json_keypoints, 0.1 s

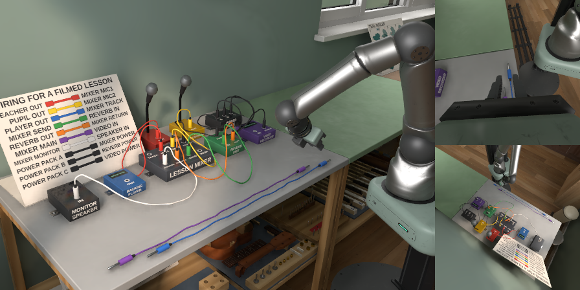R 299 -159 95, -67 -33 -67, -40 92 -5, 24. Base. Camera 994 938 687, -28 -86 -43, -95 30 3
{"arm": {"points": [379.9, -119.4, 175.2, 308.2, -178.6, 96.3, 290.7, -138.7, 94.3]}, "base": [0.0, 0.0, 0.000]}

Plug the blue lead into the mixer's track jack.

{"arm": {"points": [380.1, -117.6, 141.3, 307.3, -177.6, 64.0, 288.1, -138.5, 64.0]}, "base": [0.0, -0.1, 0.000]}
